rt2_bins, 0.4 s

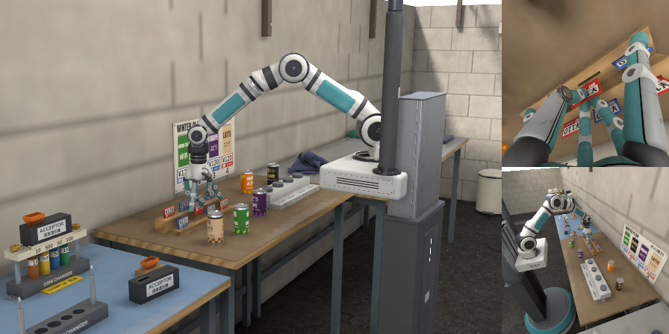R 592 324 82, 0 0 -100, 100 9 0, 2, tips 0 -8 146, 97 -32 142, 6 7 148, -6 7 148, -97 -32 142. Base. Camera -679 1888 656, 54 -81 -21, -83 -56 0

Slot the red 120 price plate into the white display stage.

0 119 74 172 126 124 127 255 128 128 128 128 128 128 128 128 128 128 128 128 128 128 128 128 128 128
